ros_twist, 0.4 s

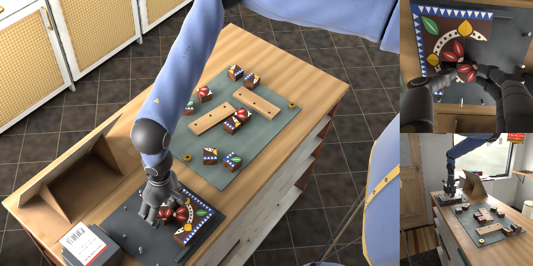R 672 76 49, 0 0 -100, 36 93 0, 39, tips 0 -31 176, 15 31 178, -15 30 178. Base. Camera 396 609 1189, 18 -58 -79, -95 -31 1

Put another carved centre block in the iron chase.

twist: {linear: {x: 0.001, y: 0.003, z: -0.003}, angular: {x: -0.09, y: 0.03, z: 0.00}}
gripper: {position: 0.041}
thumb: {thumb_x: 0.000, thumb_y: -0.040, thumb_z: 0.010}
index: {index_x: 0.000, index_y: 0.031, index_z: 0.007}
middle: {middle_x: 0.000, middle_y: 0.031, middle_z: 0.007}
cmd_vel: {linear: {x: 0.000, y: 0.000}, angular: {z: 0.000}}
